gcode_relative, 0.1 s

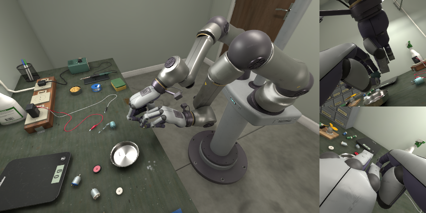R 648 272 87, 19 13 -97, 94 27 22, 0, tips 17 42 113, 23 55 114, 5 32 79, -11 28 71. L 624 298 100, 89 9 -45, -43 -18 -89, 15, tips 17 -35 137, 24 -67 138, 5 -67 138, -11 -28 70. Camera 593 657 524, -5 -73 -68, -100 8 0

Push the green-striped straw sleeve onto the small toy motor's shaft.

T1 G91 G1 X-1.0 Y2.8 Z-0.2 A0.0 B0.0 C0.0 S0.4
T1 M100 (thumb) 0.2 1.0 -1.1
T1 M100 (index) 0.0 -1.0 -1.0
T2 G91 G1 X0.0 Y0.0 Z0.0 A0.0 B0.0 C0.0 S0.1
